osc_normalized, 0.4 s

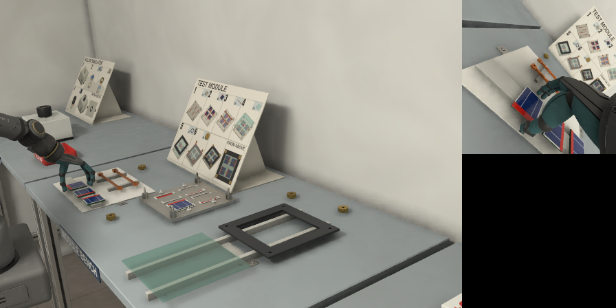R 351 415 23, 0 0 -100, 100 8 0, 63, tips 13 2 104, 18 77 106, 3 78 105. Base. Camera 84 -1159 565, 43 85 -30, 88 -47 -8

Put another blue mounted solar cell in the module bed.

[0.003, 0.000, -0.004, 0.000, 0.000, 0.000, -0.20, -0.001, 0.040, 0.000, 0.000, -0.066, 0.000, 0.000, -0.065, 0.000, 0.000, 0.000, 0.000]
